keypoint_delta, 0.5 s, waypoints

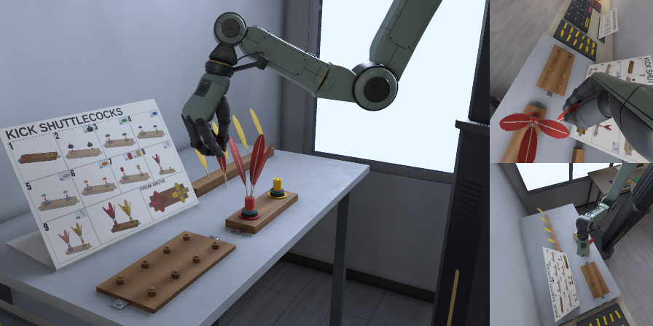R -59 313 1060, 20 95 24, -69 31 -65, 0, tips 19 47 149, 31 63 150, 8 67 150, -13 49 75. Base. Camera 1344, 0 31 95, 100 -1 0

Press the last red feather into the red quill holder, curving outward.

R558504466491499512489501502t500503498i499499500m500499499r500500500 B500500500
